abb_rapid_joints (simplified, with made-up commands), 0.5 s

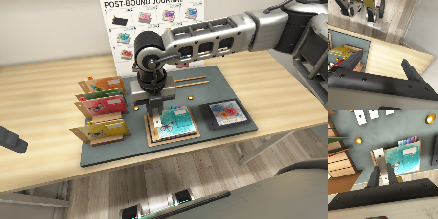R joints 86 28 -97 110 -97 83 87, 375 -62 877, 0 0 -100, -6 -100 0, 21. L joints 96 79 -81 139 -78 99 -119, 280 270 999, 0 0 -100, 0 100 0, 110. Torso joints 395. Base. Head -15 54. Camera 110 -19 1258, 56 -15 -81, -26 -96 0
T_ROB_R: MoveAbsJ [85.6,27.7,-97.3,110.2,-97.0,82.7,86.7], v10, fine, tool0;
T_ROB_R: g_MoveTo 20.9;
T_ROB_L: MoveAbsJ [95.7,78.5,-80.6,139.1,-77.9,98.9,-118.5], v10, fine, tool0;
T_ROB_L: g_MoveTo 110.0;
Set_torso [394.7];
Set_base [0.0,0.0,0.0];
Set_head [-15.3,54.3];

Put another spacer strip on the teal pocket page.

T_ROB_R: MoveAbsJ [84.3,25.2,-98.0,111.6,-98.6,82.2,90.8], v50, fine, tool0;
T_ROB_R: g_MoveTo 0.2;
T_ROB_L: MoveAbsJ [95.8,78.5,-80.5,139.1,-77.8,99.0,-118.5], v10, fine, tool0;
Set_head [-15.2,54.2];
